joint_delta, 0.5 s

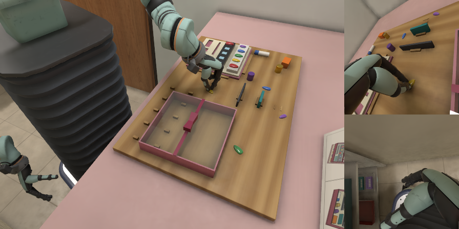R joints -28 13 -19 64 -143 1 -79, 135 -236 551, 67 57 -47, -5 -60 -80, 81, tips 13 -10 103, 18 89 104, 3 90 105. L joints 13 25 -29 110 40 -135 148, 401 261 829, 8 -5 -100, -38 -92 2, 0, tips 13 -33 104, 14 -44 105, 5 -37 55. Torso joints 313. Base. Camera 661 -176 1255, -47 48 -74, 74 68 -2

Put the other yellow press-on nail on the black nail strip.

R498499503504498503498500t500500500i500500500m500500500 L455393595493415445501501t499501500i500498500m500500505 B500500500
